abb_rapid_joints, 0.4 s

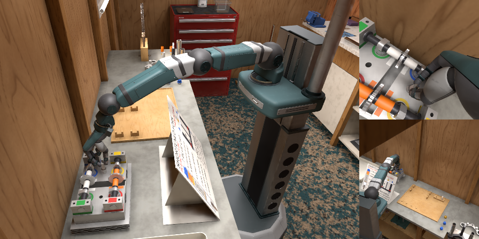R joints -9 79 33 47 26, 793 149 131, -25 23 -94, 93 -20 -29, 1, tips 14 35 124, 16 58 124, 7 45 63. Torso joints 759. Base. Camera 736 914 846, -25 -78 -58, -96 29 2
MoveAbsJ [-9.3,78.5,33.0,46.9,26.2], vmax, fine, tool0;
g_MoveTo 1.1;
Set_thumb [14.4,35.4,123.5];
Set_index [15.9,58.4,124.0];
Set_middle [6.7,44.5,62.9];
Set_torso [758.6];
Set_base [0.0,0.0,0.0];

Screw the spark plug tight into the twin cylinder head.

MoveAbsJ [-8.5,78.2,33.9,54.3,78.0], vmax, fine, tool0;
g_MoveTo 0.0;
Set_thumb [18.3,43.0,121.4];
Set_index [16.8,53.6,122.5];
Set_middle [6.6,44.1,63.1];
